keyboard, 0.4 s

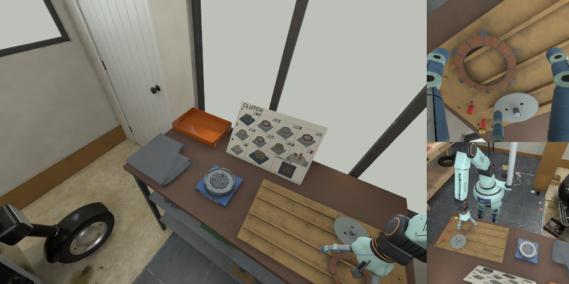R 450 693 145, 0 100 1, 0 -1 100, 142, tips 0 -82 147, 72 41 147, -71 41 146. Base. Camera 776, 0 70 72, 100 0 0

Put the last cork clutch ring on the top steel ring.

> d18 f17 s15
